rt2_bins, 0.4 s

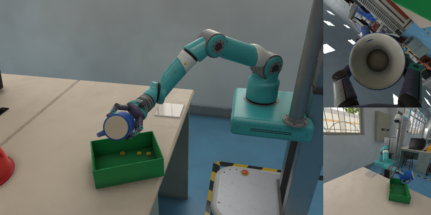R 493 526 952, 23 97 -2, -74 17 -65, 69, tips 0 -42 122, 10 41 123, -10 42 123. Camera 169 1207 1429, 24 -84 -49, -97 -26 -3

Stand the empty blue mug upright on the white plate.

0 125 102 133 93 80 123 124 128 128 128 128 128 128 128 128 128
